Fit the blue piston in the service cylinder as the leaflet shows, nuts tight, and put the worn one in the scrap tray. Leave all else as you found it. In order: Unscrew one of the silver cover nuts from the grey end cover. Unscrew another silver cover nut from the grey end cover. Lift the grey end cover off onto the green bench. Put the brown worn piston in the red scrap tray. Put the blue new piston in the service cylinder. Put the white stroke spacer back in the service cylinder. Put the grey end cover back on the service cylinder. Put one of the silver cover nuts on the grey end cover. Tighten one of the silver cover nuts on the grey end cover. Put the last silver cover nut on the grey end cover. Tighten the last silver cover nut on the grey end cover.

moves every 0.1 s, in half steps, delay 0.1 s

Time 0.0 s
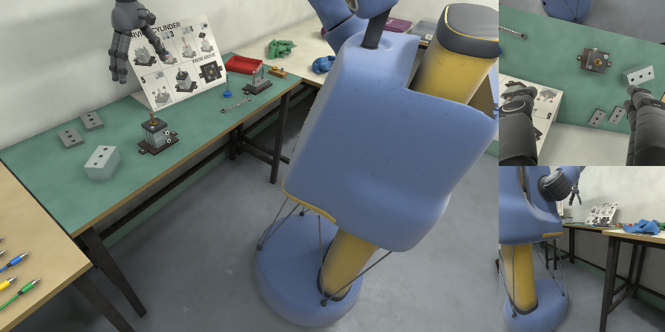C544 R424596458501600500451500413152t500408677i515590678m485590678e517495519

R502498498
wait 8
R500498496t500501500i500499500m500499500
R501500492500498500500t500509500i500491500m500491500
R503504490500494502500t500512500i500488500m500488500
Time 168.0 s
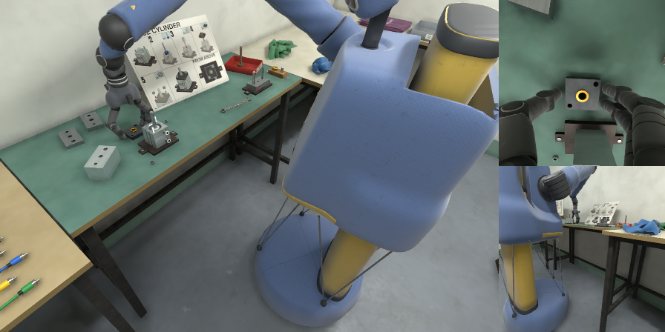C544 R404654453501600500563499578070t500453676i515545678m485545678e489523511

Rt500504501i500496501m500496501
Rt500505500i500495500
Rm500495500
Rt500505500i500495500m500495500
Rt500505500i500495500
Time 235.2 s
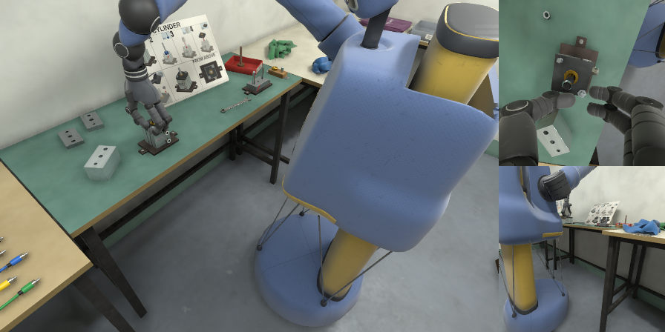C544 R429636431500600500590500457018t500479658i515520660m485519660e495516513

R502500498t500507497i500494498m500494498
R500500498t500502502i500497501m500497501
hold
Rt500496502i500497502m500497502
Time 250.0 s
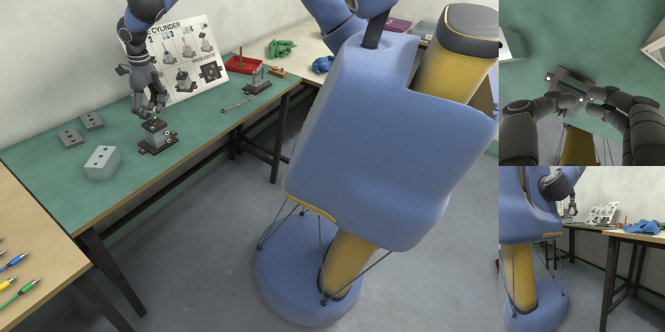C544 R426634449500600500526500597014t500481658i515517660m485517660e509499511

hold
R500502496
R500506498
R502508498
R502506498
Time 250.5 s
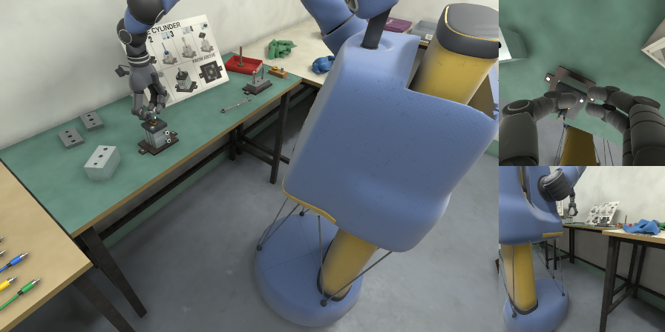C544 R426635449500600500526500597014t500481658i515517660m485517660e508500511

hold
R502500498
Rt500505500i500495500m500495500
hold
Rt500505500i500495500
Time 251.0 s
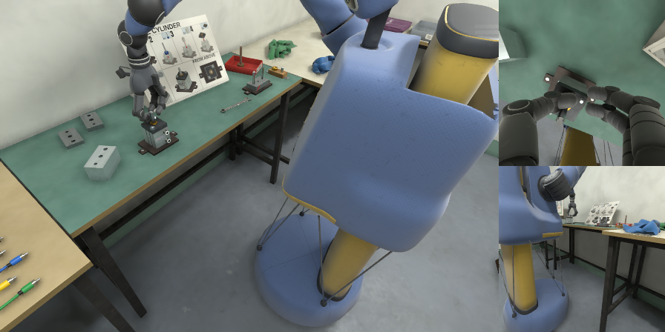C544 R426636449500600500526500597012t500482658i515517660m485516660e508500511

Rt500504500i500495500m500495500
Ri500495500m500495500
Rt500503500i500495500m500495500
Rt500504500m500500499
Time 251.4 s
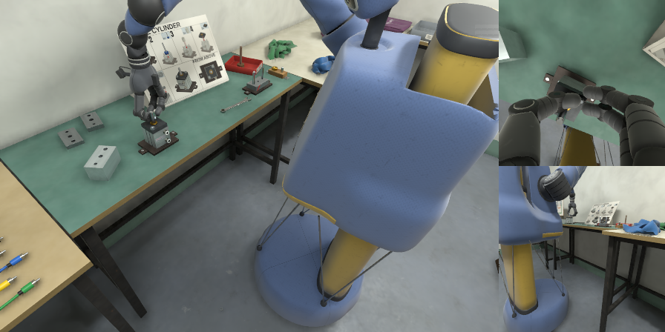C544 R426636449500600500526500597001t500487658i515510660m485511660e508500511

Rt500500499i500500499m500499499
Rt500501498i500499499m500497498
Rt500502497i500498498m500495497
Rt500503498
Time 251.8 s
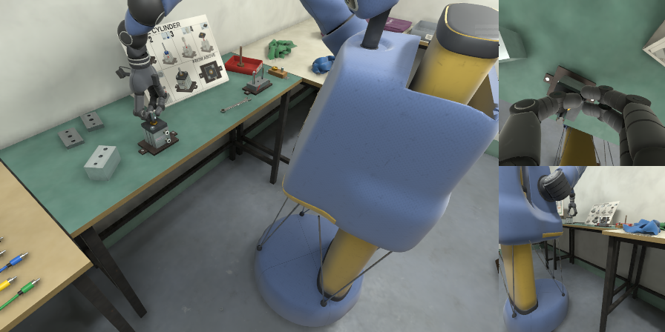C544 R426636449500600500526500597000t500488658i515508659m485511660e508500511

R500498498500512500500t500504498i500497498m500494497
R502498500500546500500t500504498i500497499m500494497e492514515
R502498500500576500500
R504498500500588500500t500503499i500497499m500493497
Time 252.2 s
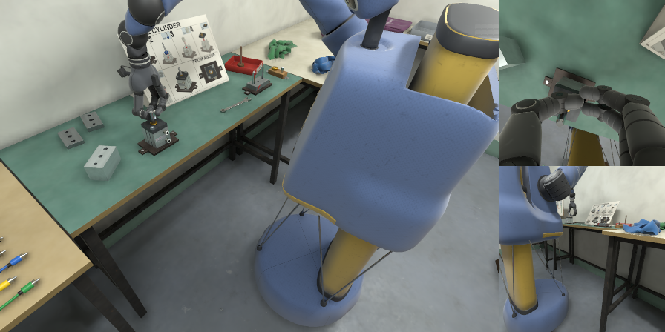C544 R426636449500600500540500591000t500492656i515505658m485510660e507502513

R506498497500590500500e483532532
R506498497500592500500i500497499
R506500497500592500500
R504500498500592500500t500499501i500500501m500496498e482532524
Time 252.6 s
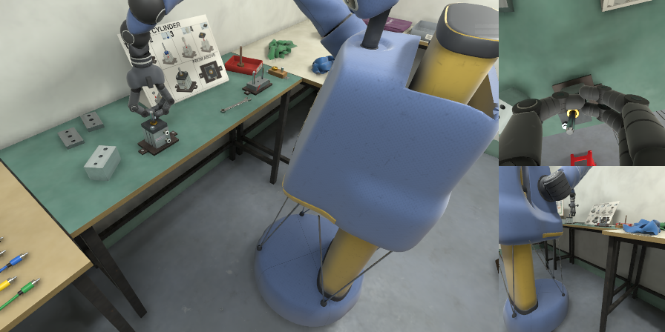C544 R427635450500600500589500546000t500493656i515505658m485509660e504508521

R504500498500592500500t500497502i500501501m500497499
R504498498500592500500t500498502
R504498498500582498500e486528516
R504498500502550498500t500495501i500506501m500503500
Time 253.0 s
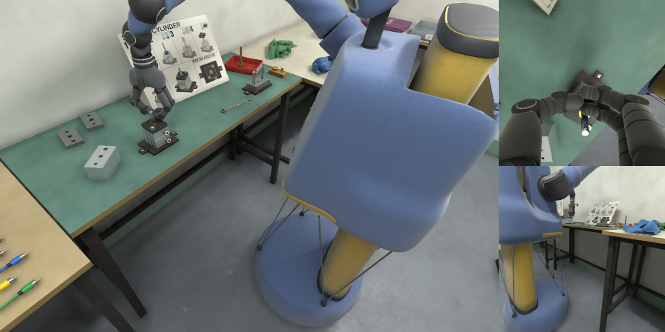C544 R428636450499600499598501478000t500491657i515506659m485508660e501515527

R502498500502506500500i500507501m500504500
R498498500500456500500t500491501i500510500m500508499
R496496500500420500500m500507500
R496496498502408500500i500505500
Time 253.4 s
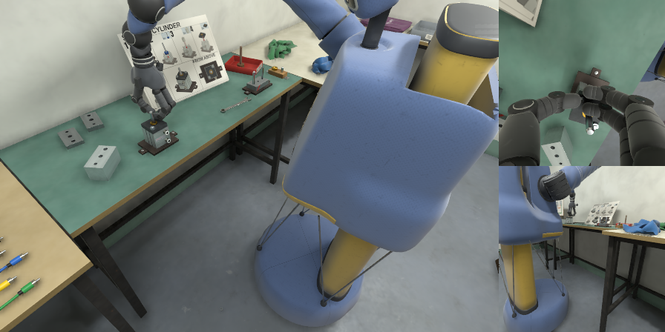C544 R428635450500600500596500472004t500486658i515512660m485512660e501515527

R496496496502406500500e513468468
R495498494500406500500
R496496496500406502500
R496498496500406502500e513472468
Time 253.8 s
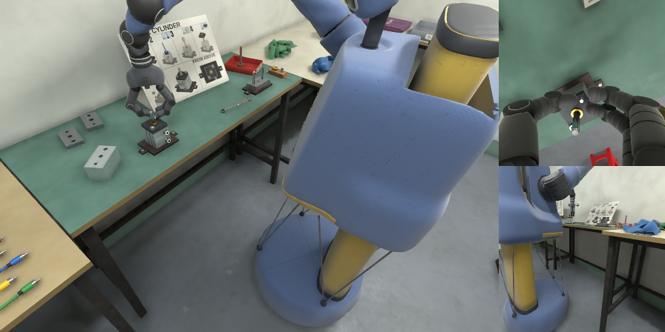C544 R427635450501600500591499542013t500481658i515517660m485517660e504508520

R495498494500406500500t500506500i500495500m500495500
R497498492500408500500
R497500494500418500500m500495500
R500500496500454500500t500504500i500495500m500495500
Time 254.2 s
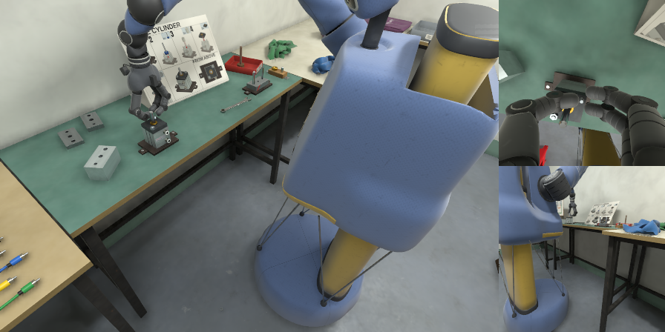C544 R426635449500600500540500592006t500485659i515514660m485514660e507502513

Rt500503500i500495500m500495500
Rt500503500i500495500m500495500
R502498498500500502500t500500499i500500499m500499499
Rt500503498i500499499m500497498
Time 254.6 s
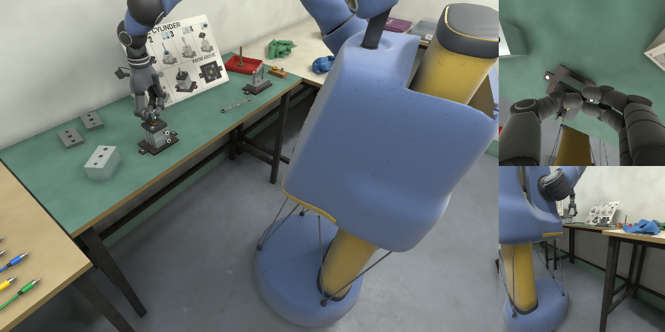C544 R426636449500600500521500598000t500488659i515508660m485510661e508500511

Rt500504496i500499498m500495496
R502496498t500503498i500499499m500497498
Rt500501500i500500501m500499500
R502494498t500499500i500502501m500501500
R502492498t500497500i500503501m500503500
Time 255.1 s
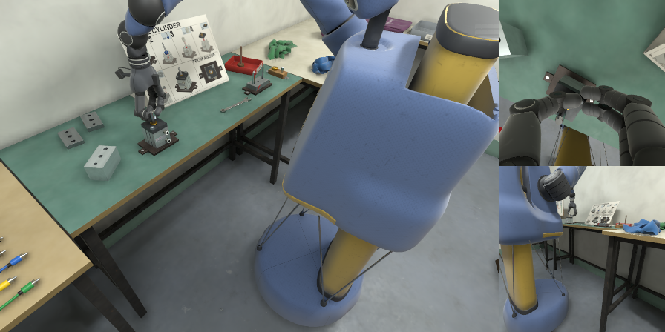C544 R426636449500600500521500598000t500488659i515508659m485511661e508500511

R502488498t500495500i500505500m500504500
R500480498t500494500i500507500m500507500
R500468498t500492500i500509500m500508499
R502454498i500508501e519480492
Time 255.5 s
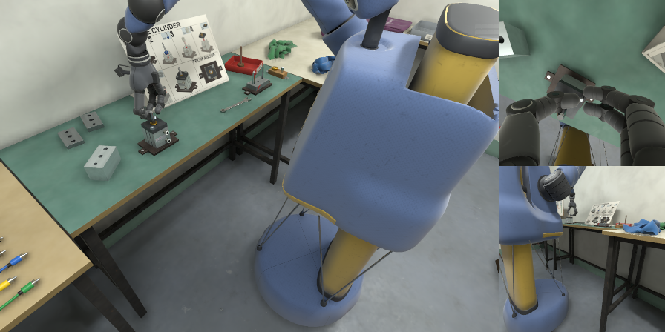C544 R426633449500600500521500598007t500484659i515512659m485515661e509499511

R504436500500504500500t500497500e525472491
R504422502500518500500m500501500e528472497
R507414505500534498500
R511418511500552498500
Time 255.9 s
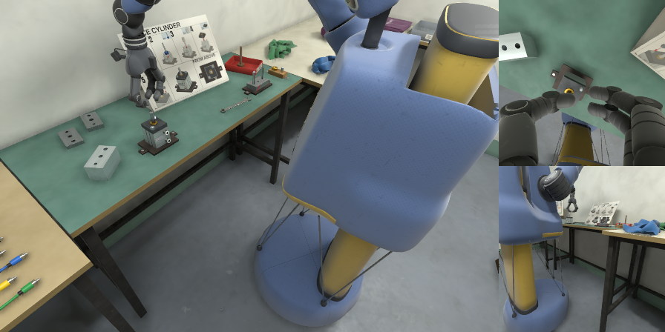C544 R426620449499600500526500596019t500478659i515520660m485520660e515493510

R514426517500564500500
R523442530500568500500
R528468535500568498500
R523518530500570498500e493526547
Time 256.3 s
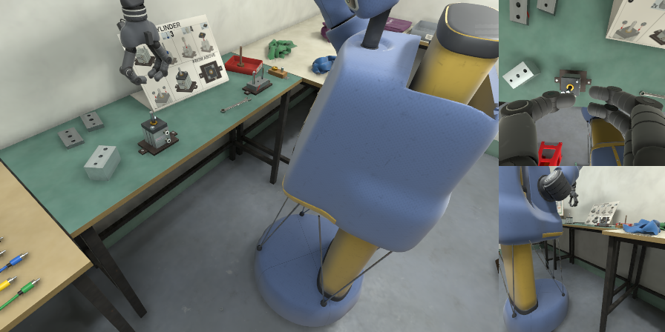C544 R430604454499600500566501575019t500478659i515520660m485520660e522489517

R514564519500564498500e471544545
R509584509500542498500
R504584504502522500500
R504574500502510500500
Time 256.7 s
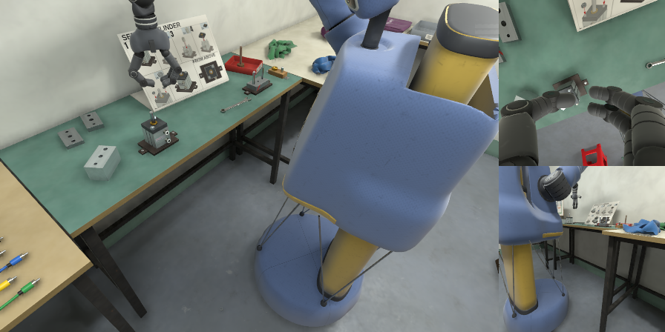C544 R433614459500600499592500539019t500479659i515520660m485520660e518497527

R504558498
R504542498
R502528498
hold
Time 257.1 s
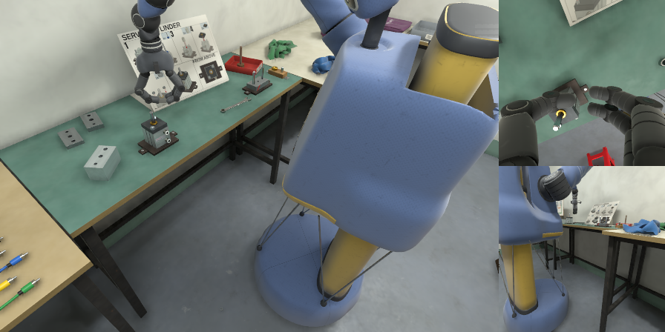C544 R434629459500600500594500534019t500479659i515520660m485520660e512504530

R500502496
hold
hold
R511494491
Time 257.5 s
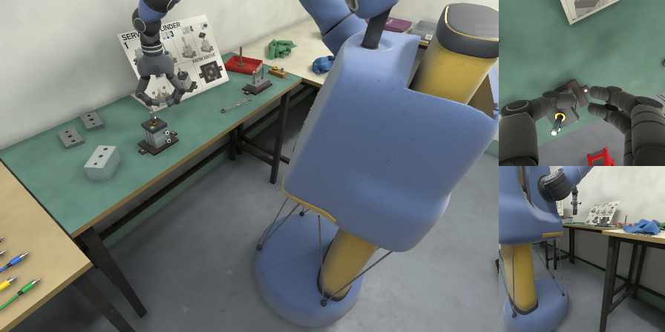C544 R434630459500600500594500535019t500479659i515520660m485520660e511505530

R524492481
R539488470e510490497
R548488461e509486493
R560488445500494500500e507488491
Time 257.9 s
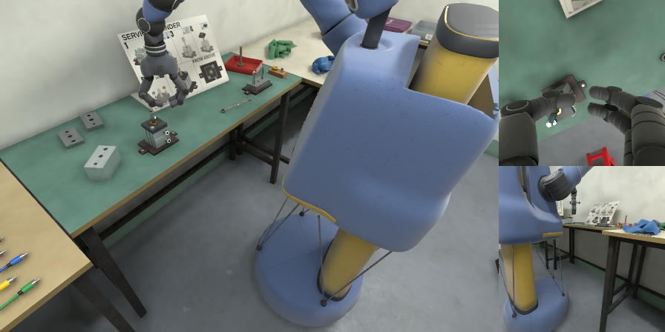C544 R439629456500600500594500535019t500479659i515520660m485520660e513504530

R567492432500488500500e502490486
R568502422500482498500e493492473
R561512417500476498500e484496462
R553522414500470498500e477502454
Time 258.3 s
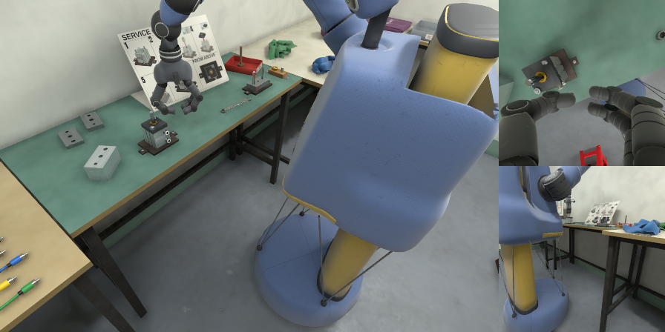C544 R452628442499600500590501543019t500479659i515520660m485520660e514500525

R547530410500466498500
R539534411500466498500
R534538410498466500500
R531542412498468500500
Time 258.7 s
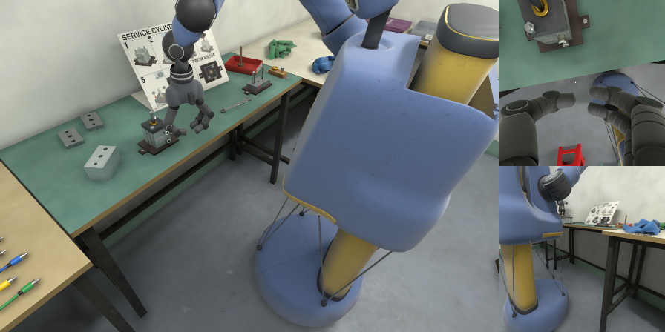C544 R463634423500600501577499563019t500479659i515520660m485520660e507501512

R527542417500474500500e466518431
R522538425500482500500e471518437
R519530438498488500500e475518452
R515522456
